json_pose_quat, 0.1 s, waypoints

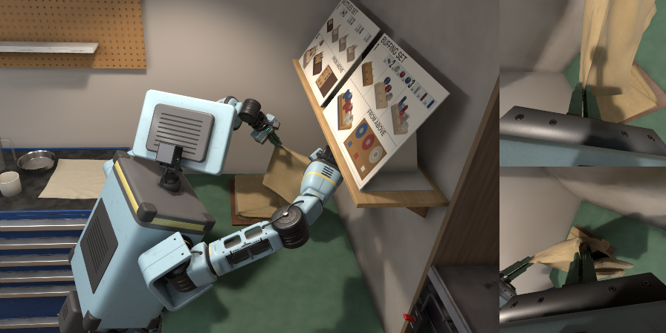R 692 -32 331, 34 64 -69, 37 -76 -53, 4. L 630 178 340, 61 -6 -79, -78 -19 -59, 5. Base. Camera -190 -1099 1241, 40 73 -56, 89 -45 4
{"right": {"position": [0.692, -0.032, 0.331], "rotation": [0.320, -0.911, -0.123, -0.229], "gripper": 0.004}, "left": {"position": [0.630, 0.178, 0.340], "rotation": [0.184, -0.722, 0.611, -0.269], "gripper": 0.005}, "base": [0.000, 0.000, 0.000]}

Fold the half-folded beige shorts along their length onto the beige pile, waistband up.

{"right": {"position": [0.703, -0.008, 0.334], "rotation": [0.338, -0.904, -0.044, -0.259], "gripper": 0.002}, "left": {"position": [0.678, 0.208, 0.342], "rotation": [0.245, -0.654, 0.669, -0.255], "gripper": 0.007}}
